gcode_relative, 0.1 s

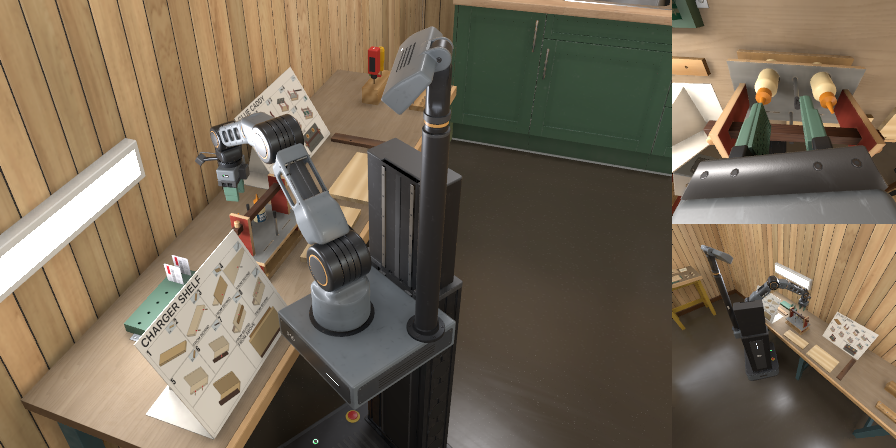R 35 -543 213, 2 2 -100, -75 -66 -3, 37. Base. Camera 709 927 1305, -45 -65 -61, -80 60 -5

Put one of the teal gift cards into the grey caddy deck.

G91 G1 X11.2 Y-1.7 Z0.3 A0.2 B-0.9 C3.9 S67.5
